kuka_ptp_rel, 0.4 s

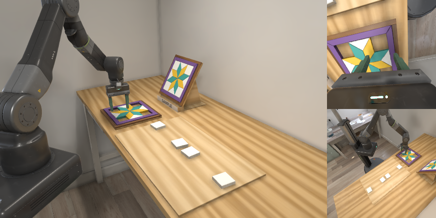R joints -7 53 79 0 47 -38, 612 4 74, 0 0 -100, -71 70 0, 70. Torso joints 502. Base. Camera -387 -709 584, 83 39 -40, 41 -91 -4

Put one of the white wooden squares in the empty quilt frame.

PTP_REL {A1 10.76, A2 -4.11, A3 5.94, A4 0.20, A5 -1.97, A6 6.48}
